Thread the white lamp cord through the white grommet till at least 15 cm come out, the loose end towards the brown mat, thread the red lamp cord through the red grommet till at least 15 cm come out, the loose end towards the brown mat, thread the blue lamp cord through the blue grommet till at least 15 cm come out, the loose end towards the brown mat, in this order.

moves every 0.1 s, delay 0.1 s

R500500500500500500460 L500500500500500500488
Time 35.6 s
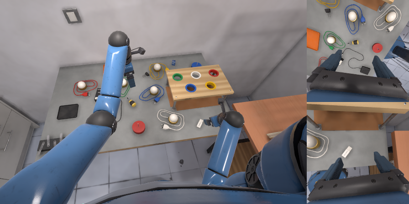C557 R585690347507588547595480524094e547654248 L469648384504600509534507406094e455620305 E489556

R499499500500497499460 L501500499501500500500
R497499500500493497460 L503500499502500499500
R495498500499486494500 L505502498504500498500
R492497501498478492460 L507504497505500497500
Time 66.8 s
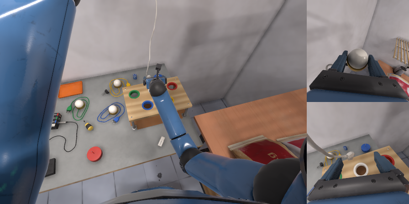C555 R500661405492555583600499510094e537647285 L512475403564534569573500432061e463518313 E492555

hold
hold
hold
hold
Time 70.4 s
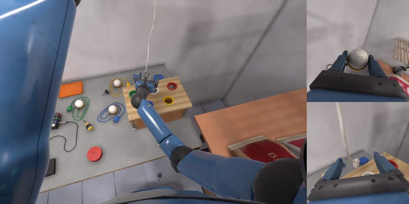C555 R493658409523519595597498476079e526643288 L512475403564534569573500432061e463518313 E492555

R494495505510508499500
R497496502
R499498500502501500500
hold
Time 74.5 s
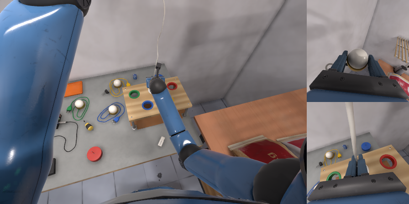C555 R500666408492558581600500510008e536646288 L512481403563536568573500432061e464524317 E492555

R500519500 L500523505498500502500
R500519499 L499524505497500502500
R500519499 L499523504497500502500
R500519499500500499500 L499523503498500502500
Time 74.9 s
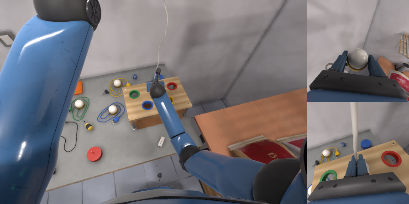C555 R500674407492558581600500510008e536647286 L511491405562540567574500432061e464531319 E492555

R500518499 L499522503498500503500
R500517499 L499521503498499502500
R500515499500500500519 L500518503498499502500
R500508499 L500510502
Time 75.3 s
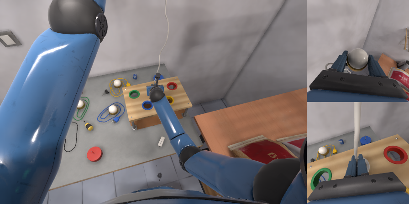C555 R500682408492558581600499510008e536647287 L511501408560544566574500433061e465538322 E492555

R500502499 L500502499
hold
hold
hold
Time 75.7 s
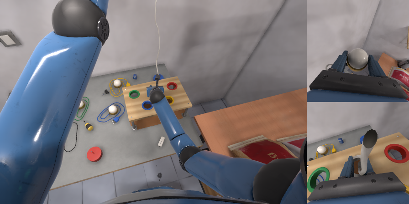C555 R500684408492558581600499510027e536647286 L511503408560546566574500433061e465540322 E492555

R500499498500500500539
R501498491 L500503499
R502496481 L500508499
R504494467 L500515499
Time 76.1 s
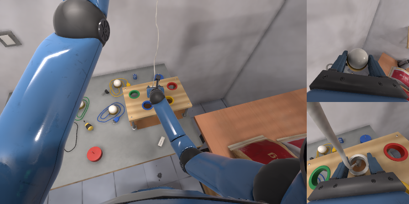C555 R501683403492558581600499510066e538648282 L511505408560546566574500433061e465542323 E492555

R504488459 L500520498
R504472469501501500500 L500523497
R502455485503501501500 L500522497
R500448496503500501500 L500517499
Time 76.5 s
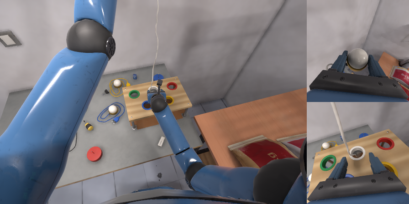C555 R502671391492556582600500509066e541652273 L511515408560545566574500433061e465554325 E492555

R499451502503500500500 L500512501
R499462504
R500474502502500500500
R500486500 L500498498
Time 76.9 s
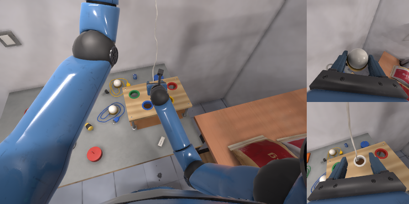C555 R502655392492554584600500509066e540651275 L511518408560546566574500433061e466557325 E492555

R500495499
hold
hold
hold
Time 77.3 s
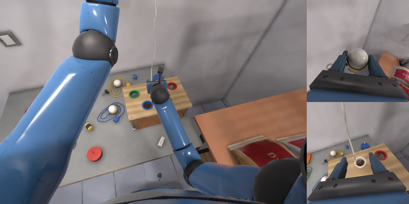C555 R502653392492553584600500509066e540651276 L511518408560545566574500433061e466557325 E492555

hold
L500499500
L500499500
hold
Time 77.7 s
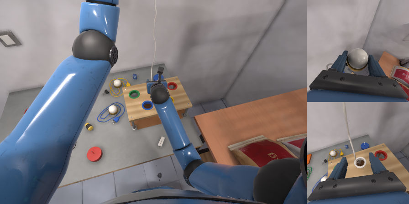C555 R502654392492553584600500509066e540651275 L511518408560546566574500433061e466557325 E492555

hold
hold
hold
hold
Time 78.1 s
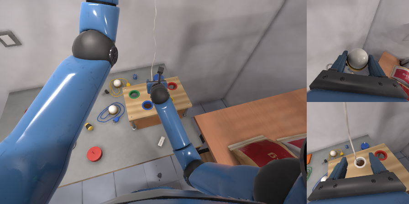C555 R502653392492553584600500509066e540651275 L511518409560546566574500433061e466557325 E492555

hold
hold
hold
hold
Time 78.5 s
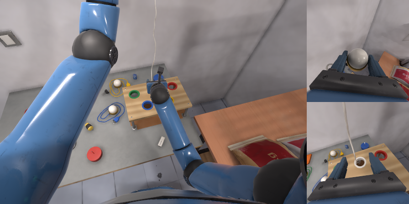C555 R502653392492553584600500509066e540651275 L511518409560546566574500433061e466557325 E492555

hold
hold
hold
hold
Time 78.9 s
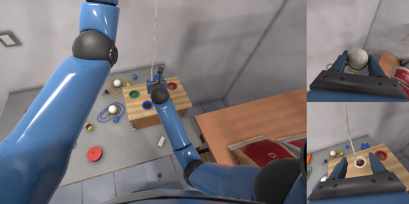C555 R502653392492553584600500509066e540651275 L511518409560546566574500433061e466557325 E492555

R499497506500500500494
R497495514
R494492523
R492491528500500500460 L499499499
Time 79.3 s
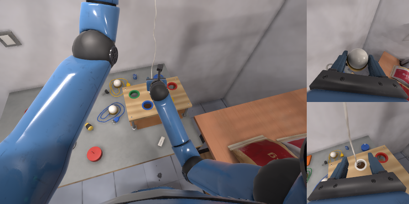C555 R500652398492553584600500509060e537649281 L511518409560545566574500433061e466557325 E492555

R493491525500500500460
R495494517500500500460
R497496508500500500469
hold
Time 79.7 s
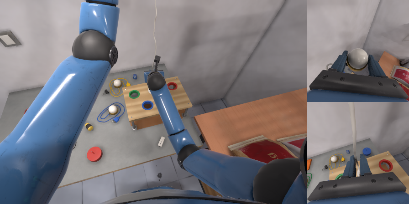C555 R498649406492553584600500509005e535645288 L511519408560546566574500433061e466557325 E492555

hold
R501500499 L500499498
R501508500 L500507499500500500500
R501517500 L500516500499500501500
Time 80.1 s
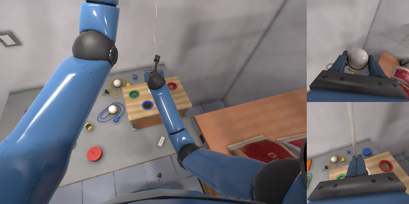C555 R498650407492553584600500509004e534645289 L511519408560545566574500433061e466558325 E492555

R501527501 L500526500
R501534501 L500533499498500502500
R502537500 L500537499498500502500
R502536500 L501535499498501502500
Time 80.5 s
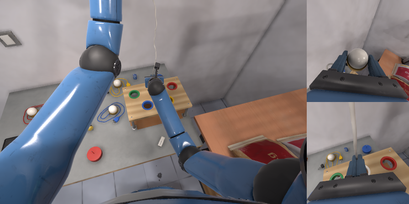C555 R499663407492553584600500509004e536647286 L511532408559549565574500433061e466567325 E492555

R502536500 L501536499498500502500
R501536500 L500534499498500502500
R501530500 L499528499
R501521500500500500522 L499520499499500501500
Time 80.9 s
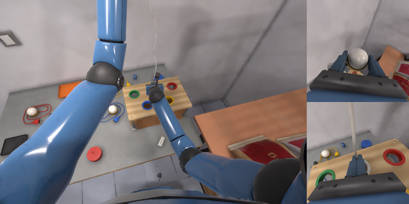C555 R499680408492553584600500509004e537647285 L511549409558552563574500433061e466581323 E492555

R501510500 L500510499
R500502499 L500501498
hold
L500498498
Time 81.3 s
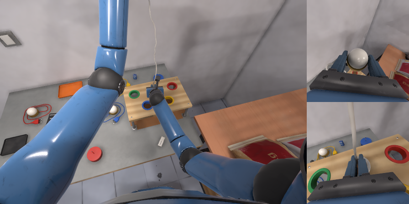C555 R500683408492553584600500509017e537647285 L511552409557553563574500433061e466583323 E492555

hold
R500499499500500500540
R501499493
R502498485
